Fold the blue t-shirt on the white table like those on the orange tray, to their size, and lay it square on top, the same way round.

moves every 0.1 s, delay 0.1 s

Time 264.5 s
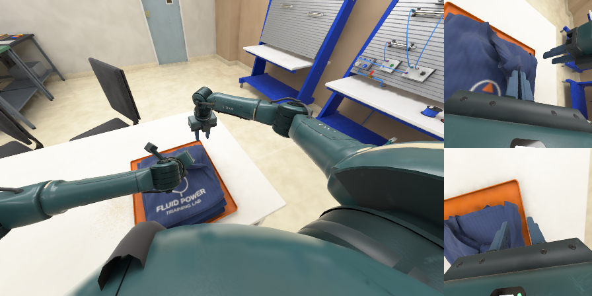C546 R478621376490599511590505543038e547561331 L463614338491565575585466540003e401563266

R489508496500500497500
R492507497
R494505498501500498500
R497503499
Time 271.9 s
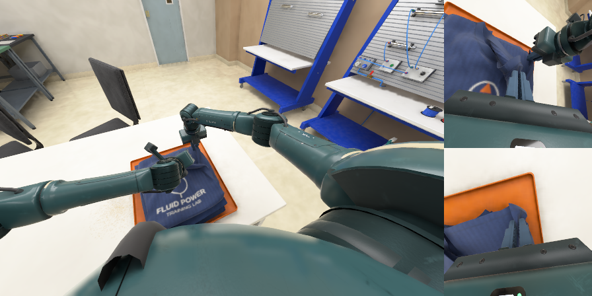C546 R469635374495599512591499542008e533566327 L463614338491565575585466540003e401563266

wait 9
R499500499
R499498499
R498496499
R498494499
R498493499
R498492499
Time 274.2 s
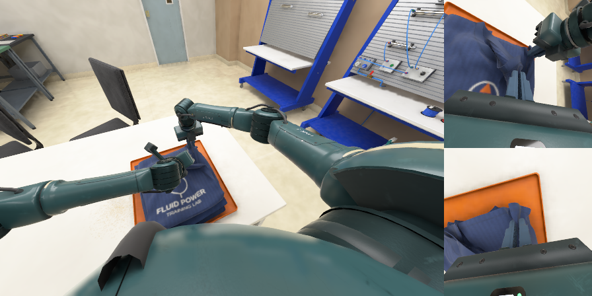C546 R465629372495599511591500542007e532564328 L463614338491565575585466540003e401563266

R500500500
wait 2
R501500501
R503501502
R505501503
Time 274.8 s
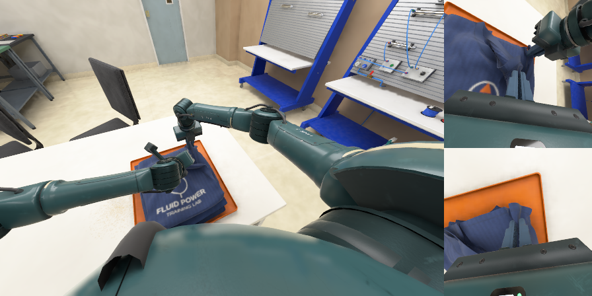C546 R465629372495599511591500542007e532564328 L463614338491565575585466540003e401563266

R505502503
R505502503
R506502503
R506502503
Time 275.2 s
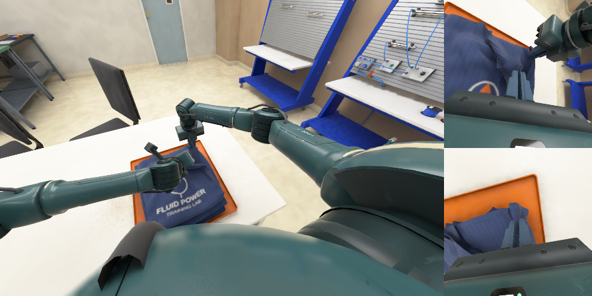C546 R467629373495599511591500542007e533564328 L463614338491565575585466540003e401563266

R506502503
R505502503
R505502503
R504502502
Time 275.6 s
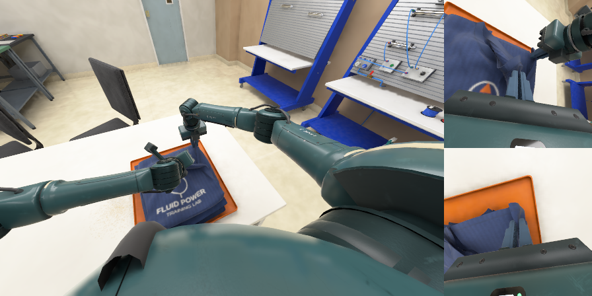C546 R470630375495599511591500542007e535564329 L463614338491565575585466540003e401563266

R503501502
hold
hold
R500500500
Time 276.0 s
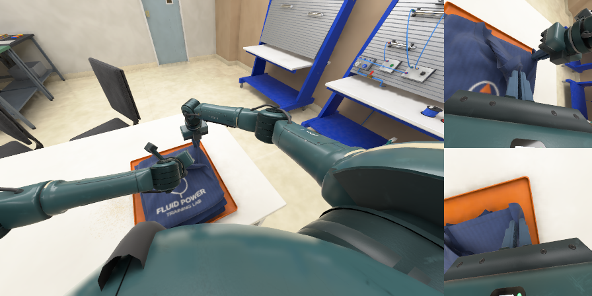C546 R471631375495599511591500542007e536565329 L463614338491565575585466540003e401563266

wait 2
R501498500
R501496500
R500494500
R501493500
R501492500
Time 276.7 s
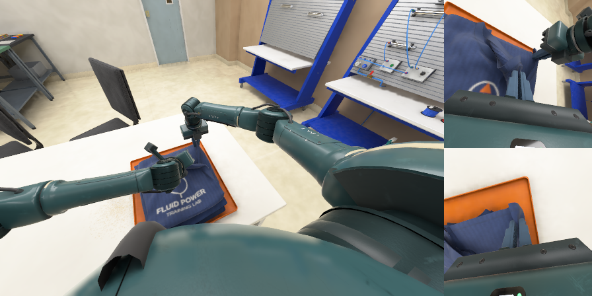C546 R471629375495599511591500543007e536564329 L463614338491565575585466540003e401563266

R501491500
R499491499
R498492498
R497493497
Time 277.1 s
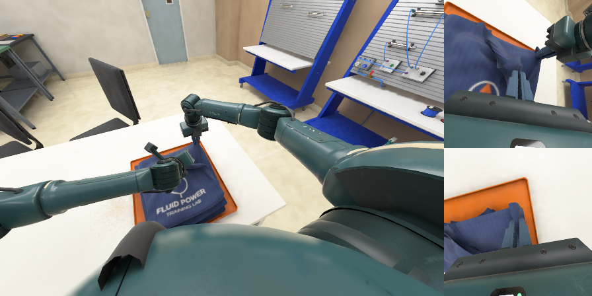C546 R471626375495599511591500542007e537562330 L463614338491565575585466540003e401563266

R497493497
R497494497
R497496498
R498498499
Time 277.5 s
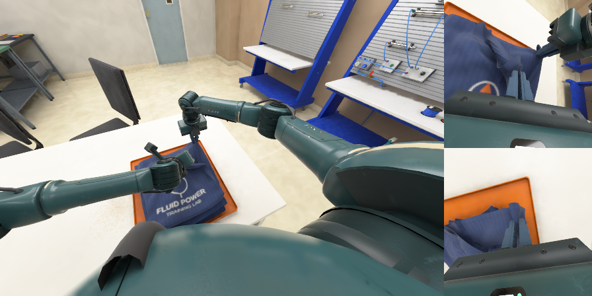C546 R470623374495599511591500542007e537561330 L463614338491565575585466540003e401563266

hold
hold
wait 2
R498500499500500499500
R497500499
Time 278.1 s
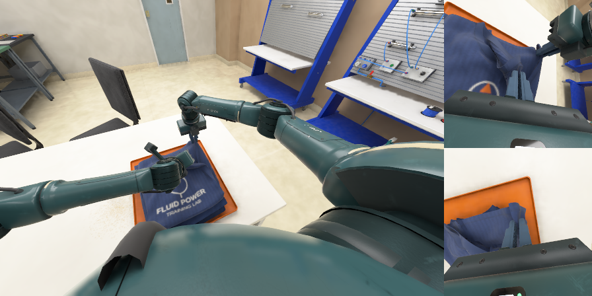C546 R470622374495599511591500542007e537561330 L463614338491565575585466540003e401563266

R496500498501500498500
R496500498502500498500
R494500497502500497500
R493501497502500497500
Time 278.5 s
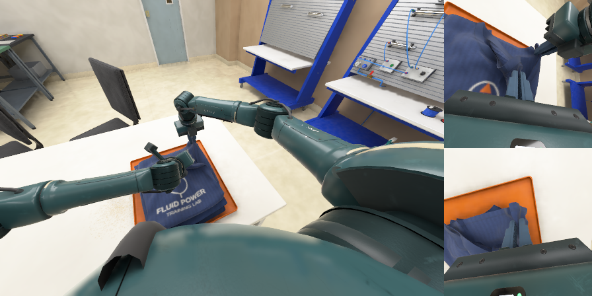C546 R468622373498599513591497542007e535561330 L463614338491565575585466540003e401563266

R493501497503500496500
R493501497503500496500
R493502496503499496500
R493503496504499495500
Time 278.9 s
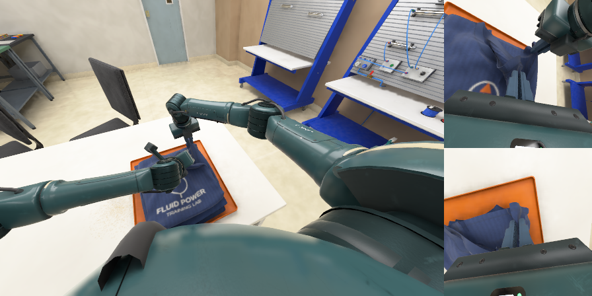C546 R465623371503598517590490542007e530560329 L463614338491565575585466540003e401563266

R493504497505500494500
R493505497505500494500
R494506498504500495500
R496506499504500495500
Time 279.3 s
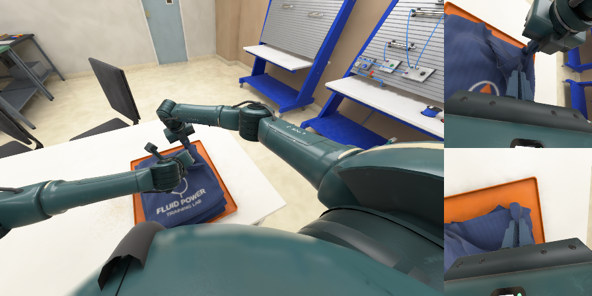C546 R462625370512597523588479542007e523560326 L463614338491565575585466540003e401563266

R496506498504500496500
R497506499503499496500
R499506500503499496500
R499506499503500497500
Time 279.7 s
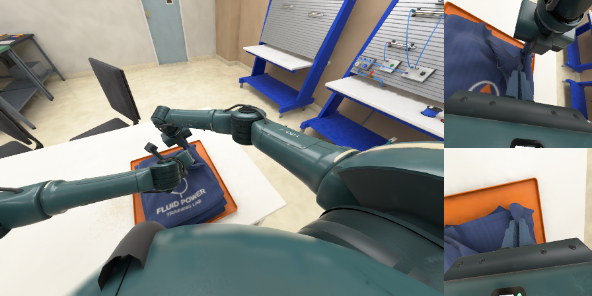C546 R460627370518594528587472541007e518561324 L463614338491565575585466540003e401563266

R500506500502500497500
R499506500501500498500
R499505500501500498500
R500504500
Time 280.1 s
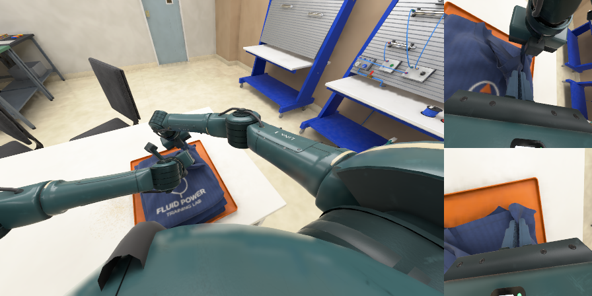C546 R460630369521593531586467540007e515562322 L463614338491565575585466540003e401563266

R500502500501500499500
hold
hold
hold
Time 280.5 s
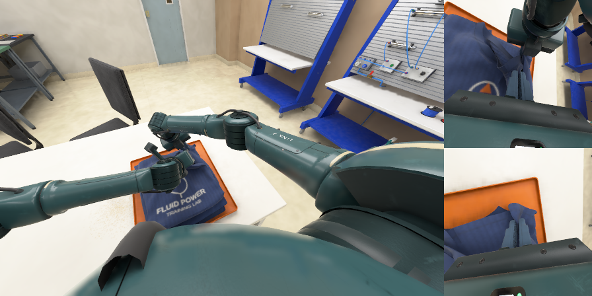C546 R460631369523592532585465540007e514562321 L463614338491565575585466540003e401563266

R498501500499500501506
R497502499499500502513
R496502498499500503500
R496502498498500504507
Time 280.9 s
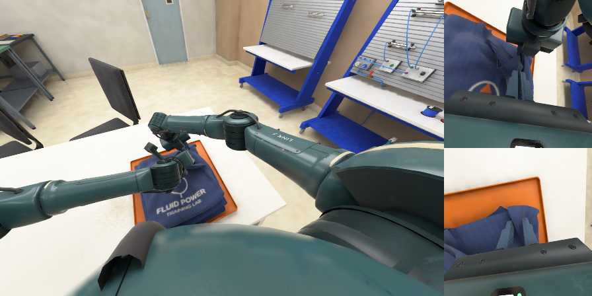C546 R459631369521593531586467540020e514562321 L463614338491565575585466540003e401563266

R496501498498500504500
R495501498498500504507
R495500498498500504500
R496500498498500504500
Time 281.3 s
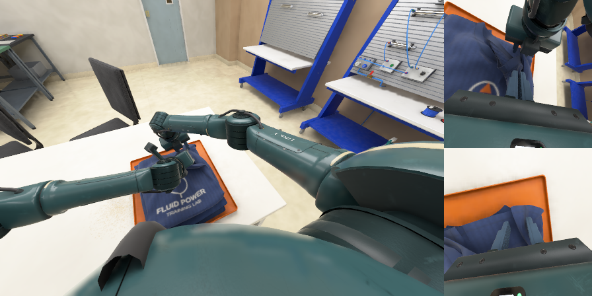C546 R457632368515595528587474541034e515563322 L463614338491565575585466540003e401563266

hold
hold
hold
R498502499498500504500
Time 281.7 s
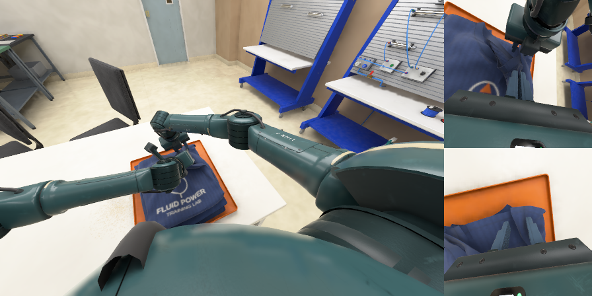C546 R456631368512595527588477541034e516563322 L463614338491565575585466540003e401563266

R497504498496500507500
R496504498495500508500
R495503498495500508500
R495502498496500507500
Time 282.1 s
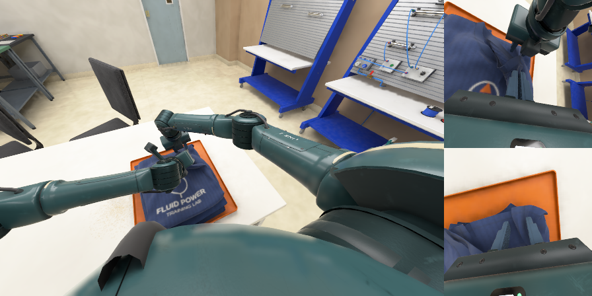C546 R455633367503598521590488542034e519564323 L463614338491565575585466540003e401563266

R496501498497500505500
R497500498498500503500
R498499499499500502500
R499498500
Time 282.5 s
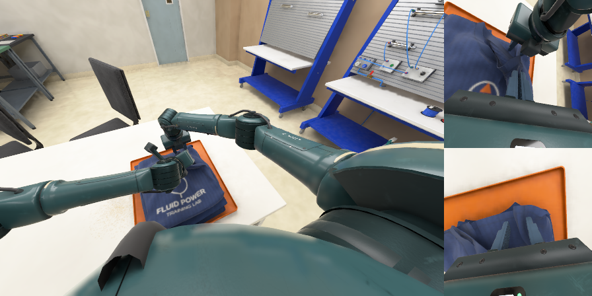C546 R453633366497598518590496543034e521565324 L463614338491565575585466540003e401563266

R499496500500500501500
R499494500
R500494501499500501503
R500493501
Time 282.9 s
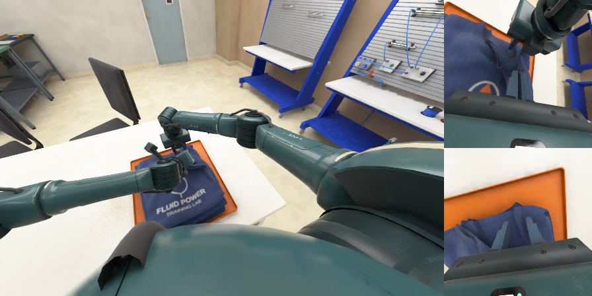C546 R453631366495598517590497543034e522565324 L463614338491565575585466540003e401563266

R500492501
R500491501500500501500
R501490501
R501490500499500501500
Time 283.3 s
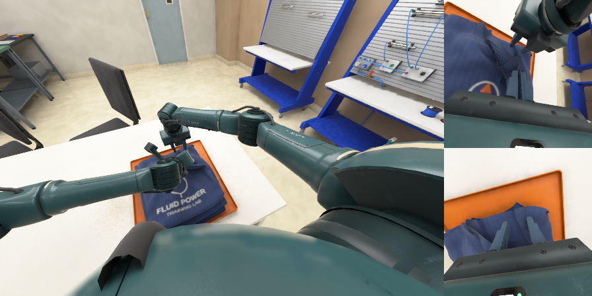C546 R453628367494598517590498543037e523563325 L463614338491565575585466540003e401563266

R500489500499500502503
R503489502499500502503
R506488503
R510487504499500501500
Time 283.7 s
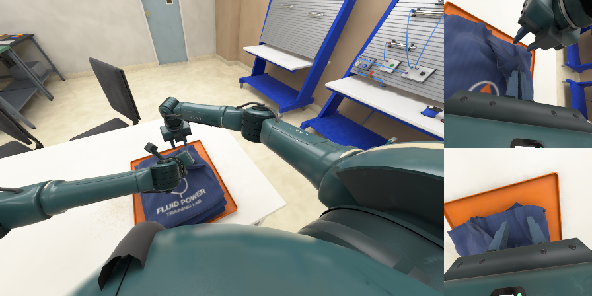C546 R454623367492598516590501543040e526562327 L463614338491565575585466540003e401563266

R513486506499500502500
R516487508499500502500
R518489509499500502500
R523490511498500503500
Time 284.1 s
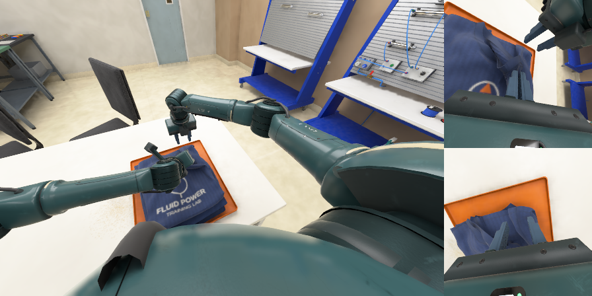C546 R460617370489598514590504542040e532560329 L463614338491565575585466540003e401563266

R528491512498500505500
R534492513499500505500
R539492514499500506500
R540494514499500506500
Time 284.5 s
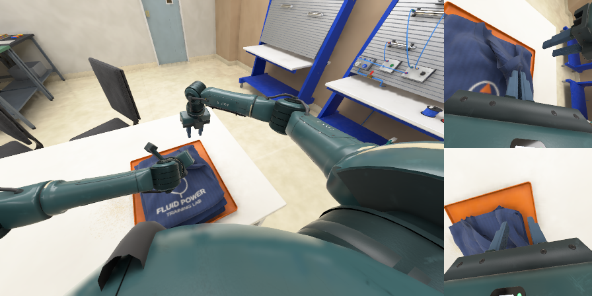C546 R473613375482598513590511542040e546559332 L463614338491565575585466540003e401563266

R539496513499500506500
R537499512499500505500
R534500511499501504500
R532500509499501504500
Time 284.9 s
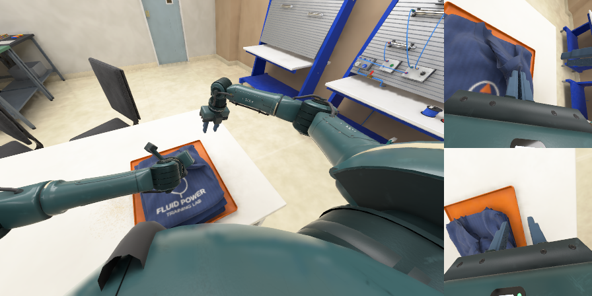C546 R490612381474596511589519542040e563560331 L463614338491565575585466540003e401563266

R532500508500500504500
R530500506500500503500
R527500505499500503500
R524500505499500503500
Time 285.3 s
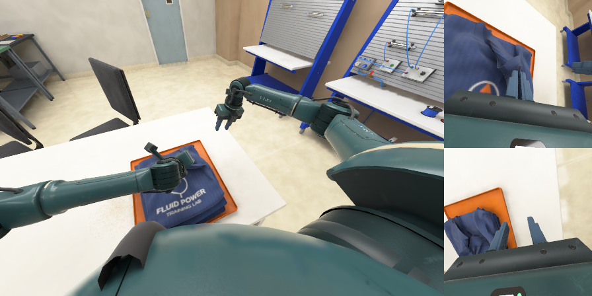C546 R503612384469595511588524541040e574560328 L463614338491565575585466540003e401563266

R522500505
R519500503500501502500
R514501502
R508500501500500501500
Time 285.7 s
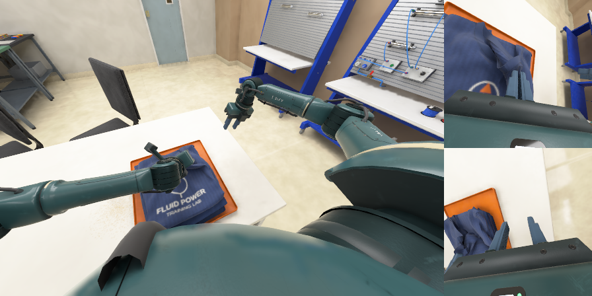C546 R512612385466593511587527541040e581560325 L463614338491565575585466540003e401563266

R503500501
hold
R500500500
hold
L500500503
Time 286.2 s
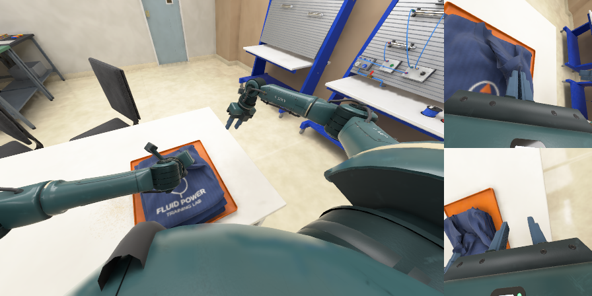C546 R513612385466593511587528541040e583559324 L463614338491565575585466540003e401563266

L501500507499500501500
L501500510498500501500
L500499511498500501500
L500499513497501501500
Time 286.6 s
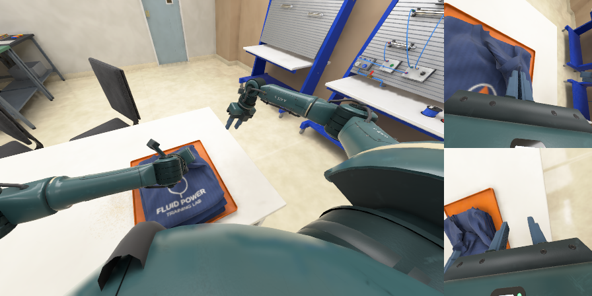C546 R513612385466593511587527541040e583559324 L463614341490567574585468541003e402562268

L501500514497501501500
L501500515497501501500
L501500515496501501500
L500500516496501502500
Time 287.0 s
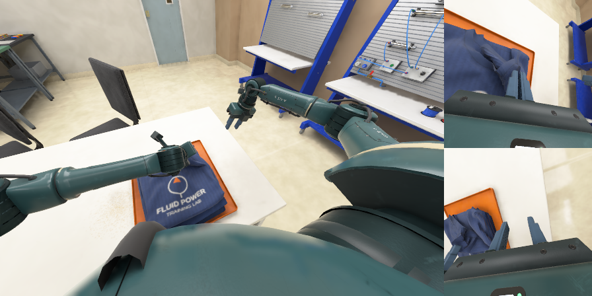C546 R513612385466593511587527541040e583559324 L463614347490570571587471541003e405561270

L501500516496501502500e512491510
L501500516495501502500
L501502516494501502500
L501505517494501503500
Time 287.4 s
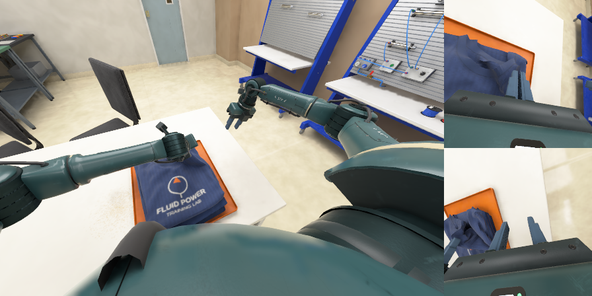C546 R513612385466593511587527541040e583559324 L464614355488574566588477542003e410557274

L501508517494501503500
L502510516494501503500
L502511514494501503500
L501511512494500502500
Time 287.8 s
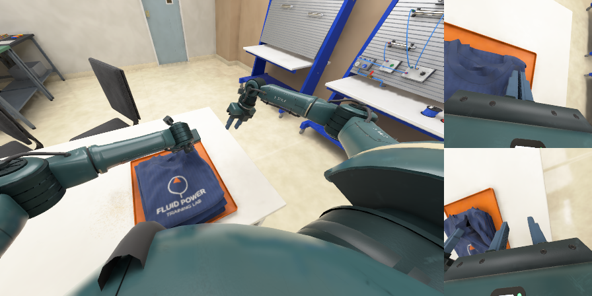C546 R513612385466593511587527541040e583559324 L464618362486580559590485542003e418557278

L501511510494500502500
L501510509494501502500
L502509508495501502500
L501509507496500501500
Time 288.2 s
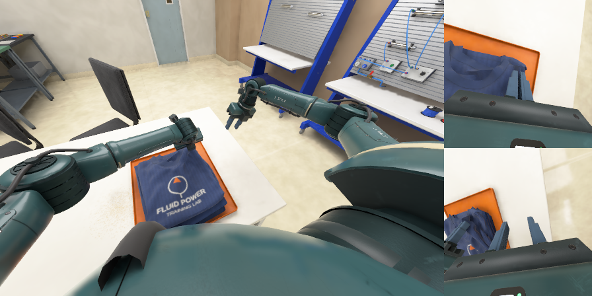C546 R513612385466593511587527541040e583559324 L465622366484584552590492542003e427558281

L501509506496500501500
L501509505496500501500
L501508504497500501500
L501507502497500501500
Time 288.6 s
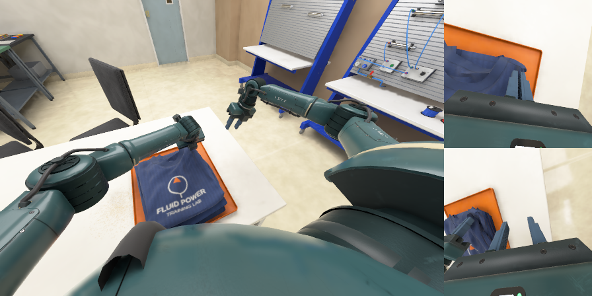C546 R513612385466593511587527541040e583559324 L465626369482587546590496543003e435560282

L501507501
L500506501498500500500
L500505501498500500500
hold
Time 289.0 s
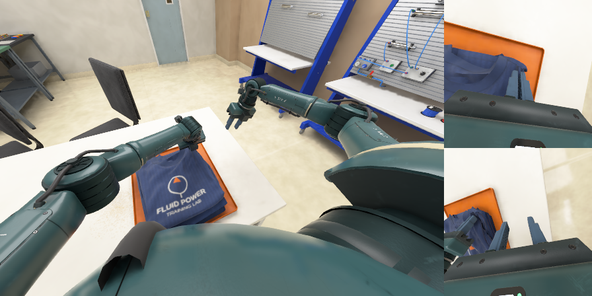C546 R513612385466593511587527541040e583559324 L466629370482588543590497543003e440561282

hold
hold
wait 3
L500500502
L500500504501500499500
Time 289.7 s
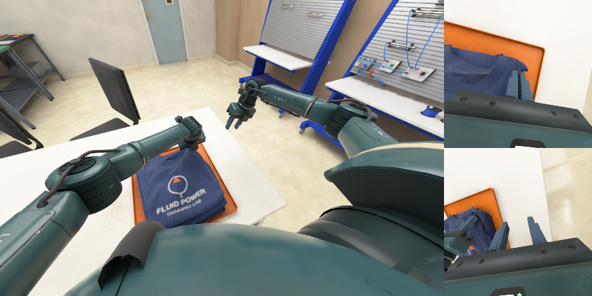C546 R513612385466593511587527541040e583559324 L466629370482588543590498543003e441561282

L501501504501500498500
L500502504501500498500
L501503503501500498500
L502504502501500498510
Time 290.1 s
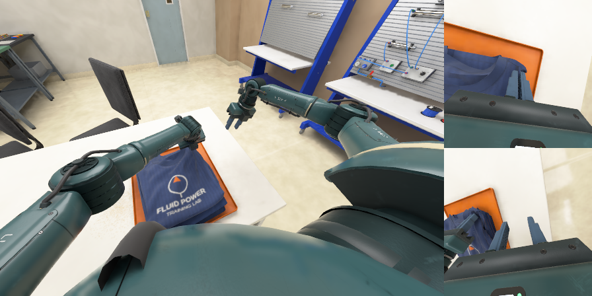C546 R513612385466593511587527541040e583559324 L466630371484588544590495543003e442562282

L502503501501500498507
L502502501501500498515
L503501502501500498500
L504500502501500498515
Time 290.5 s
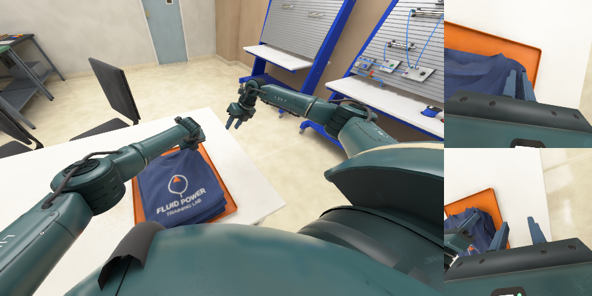C546 R513612385466593511587527541040e583559324 L467631372486588545590492543012e442563282

L505499502
L504498502501500499507
L504496501
L503494501501500498500
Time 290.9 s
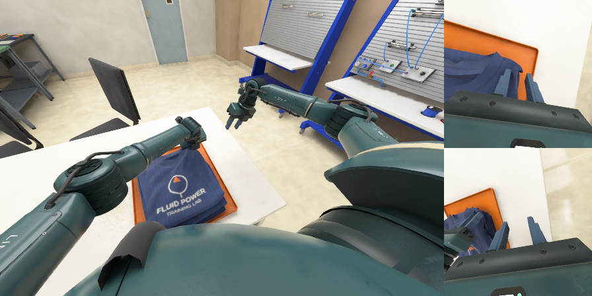C546 R513612385466593511587527541040e583559324 L469630373488588546590489543034e443563282

L502493501
L500493501500500499504
L500492500
L500491499
